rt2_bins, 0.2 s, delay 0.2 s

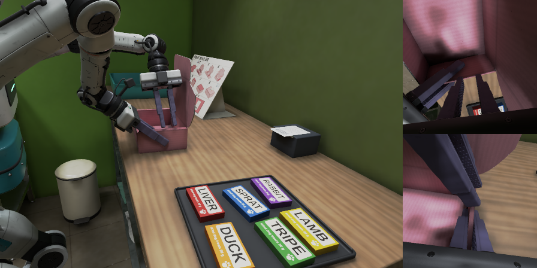R 521 -110 38, 75 -17 -64, -22 -98 0, 8. L 539 -110 96, -1 -45 -89, 96 -24 11, 26. Base. Camera 224 -789 358, 51 78 -37, 85 -53 5

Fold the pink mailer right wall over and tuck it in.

0 127 128 126 128 128 128 255 127 132 113 128 128 128 203 128 128 128
